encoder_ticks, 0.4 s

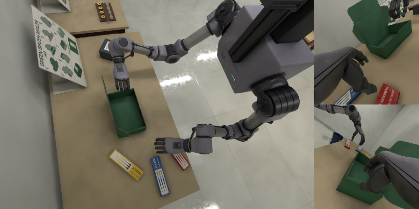R joints 31 5 84 65 -105 -70, 536 -125 902, -2 34 -94, -3 94 34, 34, tips 15 22 124, 23 71 125, 5 72 125, -13 72 121, -33 72 109. L joints -20 8 136 20 -67 -6, 388 234 877, 19 -16 -97, -95 24 -22, 72, tips 15 -3 124, 24 -90 125, 5 -90 125, -15 -90 122, -37 -89 109. Torso joints 454. Base. Camera 598 332 1718, -24 -35 -91, -96 23 17
2398,2104,3001,2787,850,1257,34,15,22,124,23,71,125,5,72,125,-13,72,121,-33,72,109,1825,2139,3594,2277,1285,1978,72,15,-3,124,24,-90,125,5,-90,125,-15,-90,122,-37,-89,109,454,0,0,2048

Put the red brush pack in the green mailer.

2398,2104,3002,2786,850,1256,34,15,22,124,23,72,125,5,71,125,-13,71,121,-33,71,109,1783,2058,3608,2077,1248,2094,72,15,-4,124,25,-90,125,5,-90,125,-15,-90,122,-37,-90,109,454,0,0,2048
